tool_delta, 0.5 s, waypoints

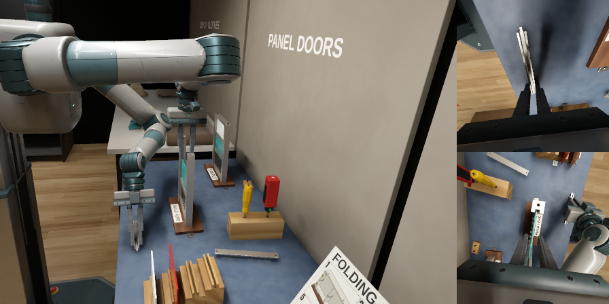R -120 416 1046, 1 100 1, -96 1 -27, 26. L -250 656 849, 15 87 -48, 95 0 30, 13. Base. Camera 676, 3 35 93, 100 -8 0

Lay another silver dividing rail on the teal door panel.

R596527426500498500500 L498499499500500500487 B500500500
